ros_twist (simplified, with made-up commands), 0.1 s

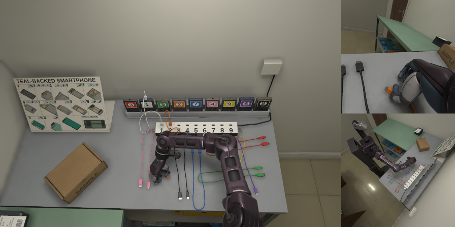R 410 -319 10, -32 19 -93, 52 86 0, 10, tips 15 24 90, 14 55 92, 5 37 62, -8 34 55, -18 33 50. Base. Camera 160 25 1240, 23 -47 -85, -95 -31 -8

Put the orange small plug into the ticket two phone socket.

twist: {linear: {x: 0.002, y: -0.008, z: 0.035}, angular: {x: 0.00, y: 0.00, z: 0.00}}
gripper: {position: 0.011}
thumb: {thumb_x: 0.000, thumb_y: 0.000, thumb_z: 0.000}
index: {index_x: 0.000, index_y: 0.000, index_z: 0.000}
middle: {middle_x: 0.000, middle_y: 0.000, middle_z: 0.000}
ring: {ring_x: 0.000, ring_y: 0.000, ring_z: 0.000}
little: {little_x: 0.000, little_y: 0.000, little_z: 0.000}
cmd_vel: {linear: {x: 0.000, y: 0.000}, angular: {z: 0.00}}
